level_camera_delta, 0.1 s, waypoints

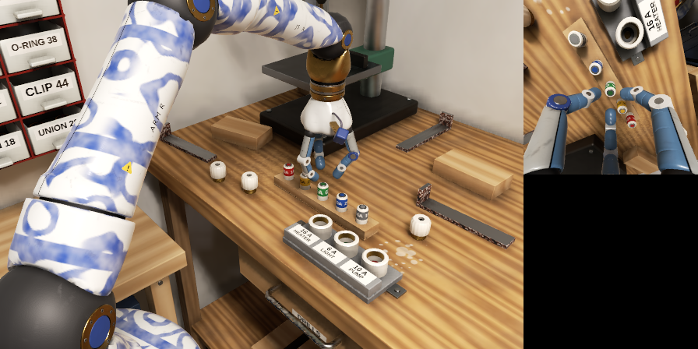R 100 476 777, 0 100 0, -93 0 36, 32, tips 0 -25 147, 21 12 146, -21 12 146. Base. Camera 1445, -2 53 85, 100 4 0

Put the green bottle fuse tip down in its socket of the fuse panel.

R501504501500501500501t500500499i500500500m500500500 B500500500
